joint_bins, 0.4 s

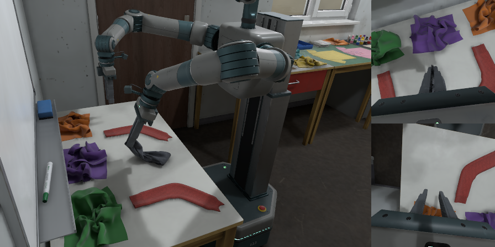R joints 99 36 -102 95 -83 82 -123, 641 -198 884, 0 0 -100, -1 100 0, 38. L joints 111 35 -124 115 71 -56 79, 646 168 863, 40 -6 -91, -14 -99 0, 7. Torso joints 617. Base. Camera 866 1065 1469, -39 -78 -49, -91 42 5

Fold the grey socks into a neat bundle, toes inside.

128 128 128 128 128 128 128 76 122 144 130 162 65 117 161 11 128 128 128 128
